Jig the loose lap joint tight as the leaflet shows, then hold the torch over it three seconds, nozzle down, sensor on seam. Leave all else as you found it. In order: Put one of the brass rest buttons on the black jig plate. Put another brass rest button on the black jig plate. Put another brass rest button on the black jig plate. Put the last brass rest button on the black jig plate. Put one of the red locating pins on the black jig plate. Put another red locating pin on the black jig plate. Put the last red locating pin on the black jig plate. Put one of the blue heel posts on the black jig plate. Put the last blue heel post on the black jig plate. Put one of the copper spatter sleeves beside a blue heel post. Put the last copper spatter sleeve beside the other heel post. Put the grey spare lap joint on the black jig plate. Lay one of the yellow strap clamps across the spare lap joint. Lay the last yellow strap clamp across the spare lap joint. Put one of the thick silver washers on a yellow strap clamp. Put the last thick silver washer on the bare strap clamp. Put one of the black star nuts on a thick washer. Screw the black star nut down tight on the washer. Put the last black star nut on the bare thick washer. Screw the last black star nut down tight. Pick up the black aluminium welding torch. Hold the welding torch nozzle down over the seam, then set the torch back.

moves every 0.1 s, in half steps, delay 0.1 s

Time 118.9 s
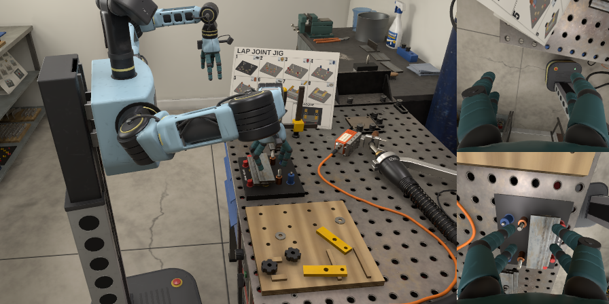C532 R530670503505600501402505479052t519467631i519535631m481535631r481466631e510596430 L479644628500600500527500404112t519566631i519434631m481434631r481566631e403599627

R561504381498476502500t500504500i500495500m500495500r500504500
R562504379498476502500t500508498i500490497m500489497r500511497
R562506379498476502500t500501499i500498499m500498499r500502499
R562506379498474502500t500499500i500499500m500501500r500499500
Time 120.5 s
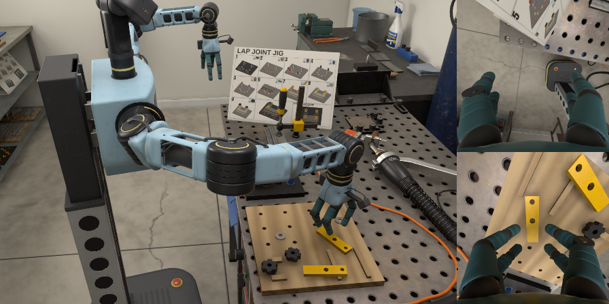C532 R563677444500600500419500442036t519473631i519526631m481527631r481474631e499607404 L479644628500600500527500404112t519566631i519434631m481434631r481566631e403599628

hold
hold
hold
R498498502
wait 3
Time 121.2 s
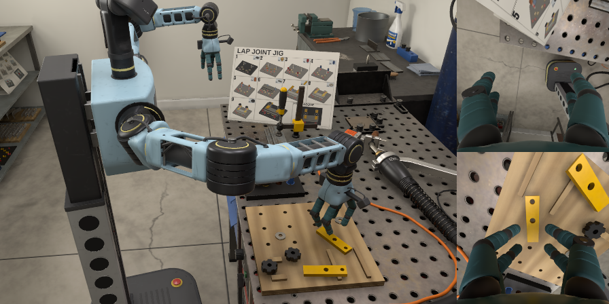C532 R563677444500600500419500442036t519473631i519526631m481527631r481474631e499607404 L479644628500600500527500404112t519566631i519434631m481434631r481566631e403599628

hold
R498518498
R498536498
R496550498
R496550498500498500500
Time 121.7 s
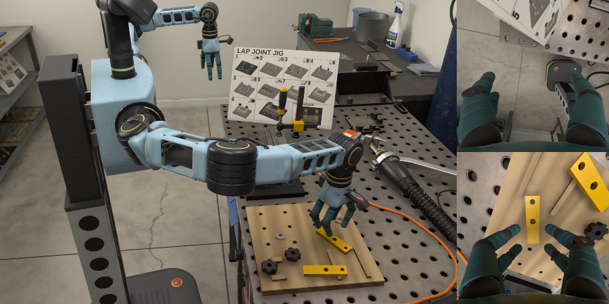C532 R563679444500600500419500442036t519473631i519526631m481527631r481474631e499608404 L479644628500600500527500404112t519566631i519434631m481434631r481566631e403599628

R498542498
R498530500
R498516500
hold
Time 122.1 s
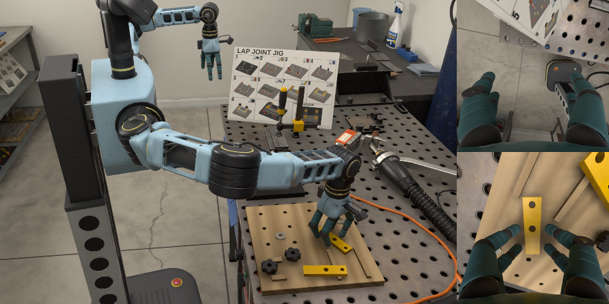C532 R563687444500600500419500441036t519473631i519526631m481527631r481474631e500610405 L479644628500600500527500404112t519566631i519434631m481434631r481566631e403599628

hold
Rt500510500i500490500m500489500r500510500
Rt500506499i500490498m500490498r500509498
Rt500513496i500480494m500479494r500519494
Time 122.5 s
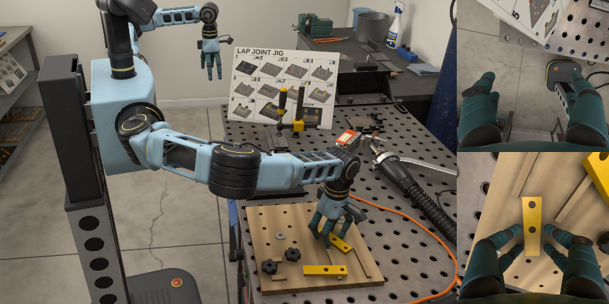C532 R563687444500600500419500441027t519478631i519522631m481523631r481478631e500610405 L479644628500600500527500404112t519566631i519434631m481434631r481566631e403599628

Rt500517493i500475489m500474489r500525489
R498492500i500477490m500478490
R498476500t500515495m500478491r500523491
R493456512500496500500t500514495
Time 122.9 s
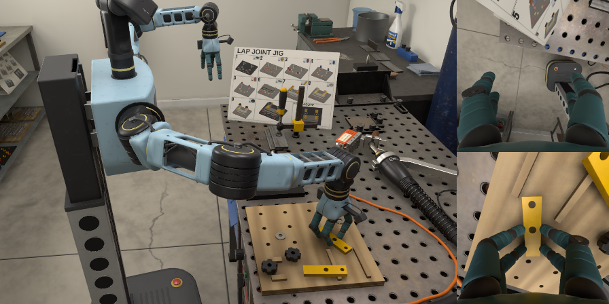C532 R563687444500600500419500441020t519481630i519518630m481518630r481482630e500610405 L479644628500600500527500404112t519566631i519434631m481434631r481566631e403599627

R484440533500488500500
R473440561500478500500
R464450590500470500500
R457464610500464500500
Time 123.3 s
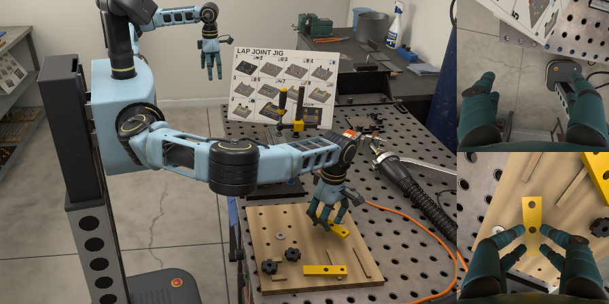C532 R560678450500600500424500435020t519482630i519518630m481518630r481482630e500608405 L479644628500600500527500404112t519566631i519434631m481434631r481566631e403599628

R452476622500460500500
R450482626500458500500
R448484626500456500500e535482562
R448486626502454502500e535480570
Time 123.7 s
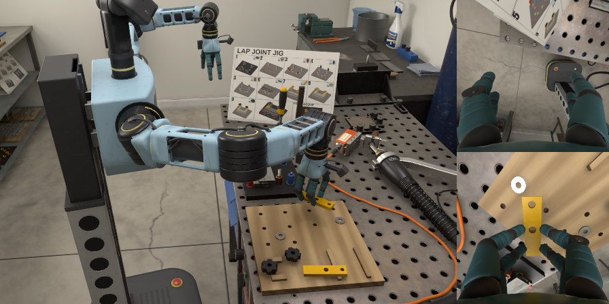C532 R552674471501600499441500419020t519482630i519518630m481518630r481482630e504605411 L480644628500600500527500404112t519566631i519434631m481434631r481566631e403599627

R448486624502452502500e535480578
R450486624502452500500
R448486626502452500500
R448486626502454500500
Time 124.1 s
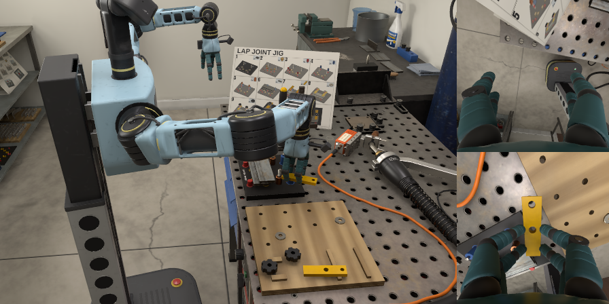C532 R544672493500600499466499406020t519482630i519518630m481518630r481482630e510602424 L479644628500600500527500404112t519566631i519434631m481434631r481566631e403599627

R448486626502456500500
R450486624502458500500
R450486624502460500500
R455490614502464500500
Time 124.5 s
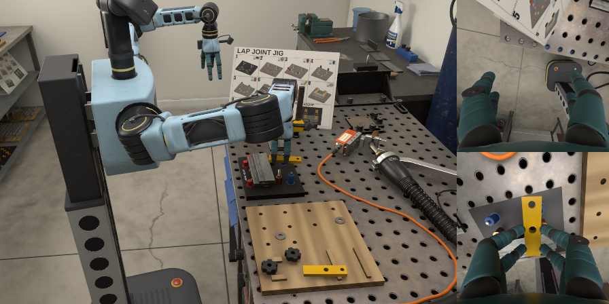C532 R536670514500600499492499400020t519482630i519518630m481518630r481482630e514601440 L479644628500600500527500404112t519566631i519434631m481434631r481566631e403599627

R459496600502470500500e500502592
R469508573502480500500
R480520543502488500500
R491524520
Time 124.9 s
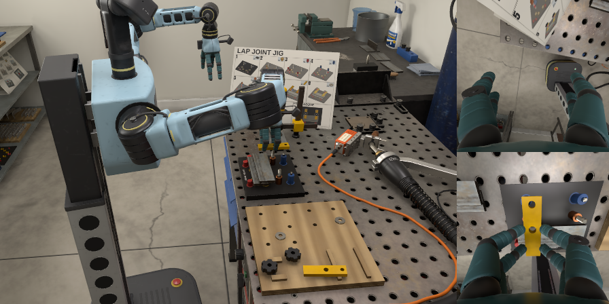C532 R529670531500600499508499400020t519482630i519518630m481518630r481482630e514601456 L479644628500600500527500404112t519566631i519434631m481434631r481566631e403599627

R496518506
hold
R498500498
hold
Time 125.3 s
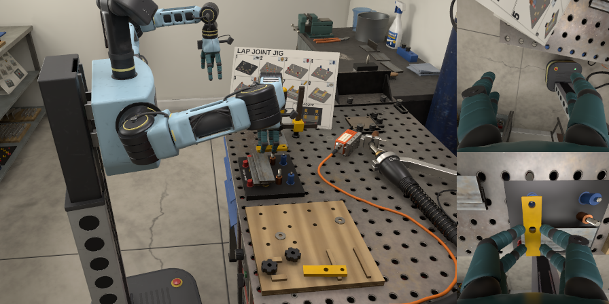C532 R528673532500600500510500400020t519482630i519518630m481518630r481482630e514603459 L479644628500600500527500404112t519566631i519434631m481434631r481566631e403599627

hold
hold
hold
R500498494
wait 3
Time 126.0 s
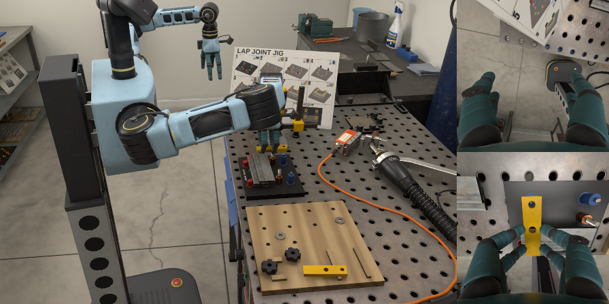C532 R529673532500600500510500400020t519482630i519518630m481518630r481482630e514603458 L479644628500600500527500404112t519566631i519434631m481434631r481566631e403599627

hold
R498498500
R500502502500502502500
R500508502
R500514500
hold
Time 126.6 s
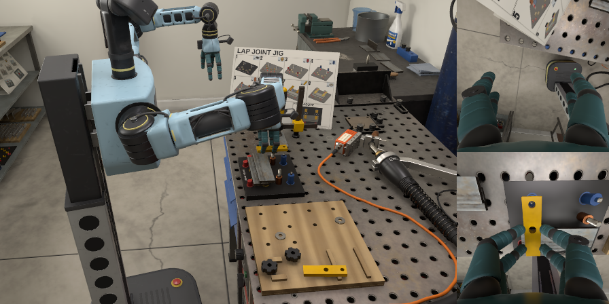C532 R529674533499600500509500400020t519482630i519518630m481518630r481482630e514603459 L479644628500600500527500404112t519566631i519434631m481434631r481566631e403599627

hold
hold
hold
R498506498
R498512498
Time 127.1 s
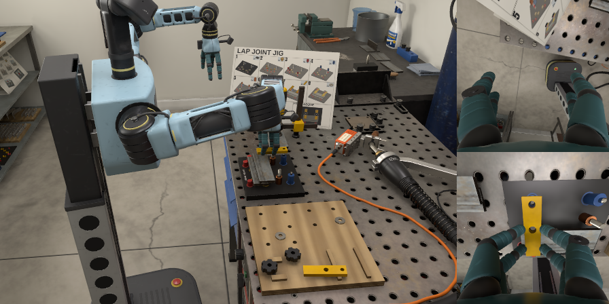C532 R529676533499600500509500400020t519482630i519518630m481518630r481482630e515604459 L479644628500600500527500404112t519566631i519434631m481434631r481566631e403599627

R498518498
R498518498
R498516496
R498512496t500513495m500478490r500523489
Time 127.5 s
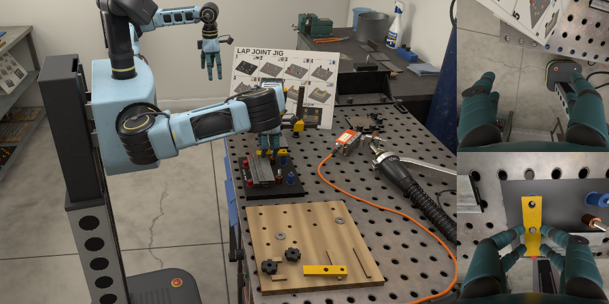C532 R529678533499600500509500400020t519482630i519518630m481518630r481482630e515605459 L479644628500600500527500404112t519566631i519434631m481434631r481566631e403599627

R498508498
hold
R498500498
hold
